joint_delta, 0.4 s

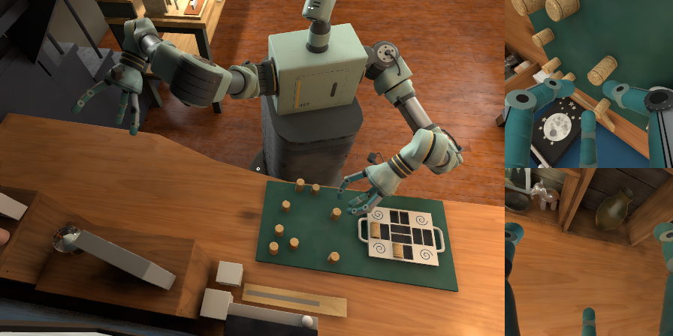R joints 134 18 55 128 50 136 105, 202 -617 267, 69 -53 -49, -61 -79 -2, 142, tips 0 -82 147, 71 41 147, -71 41 147. L joints 66 21 -37 114 -136 111 146, 482 -13 96, 19 -70 -69, -18 67 -72, 36, tips 0 26 147, 23 -13 147, -22 -13 147. Torso joints 233. Base. Camera 754 -289 849, -50 3 -87, 16 99 -5

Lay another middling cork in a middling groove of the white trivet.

L460497486506479472495500t500501500i500500500m500500500 B500500500
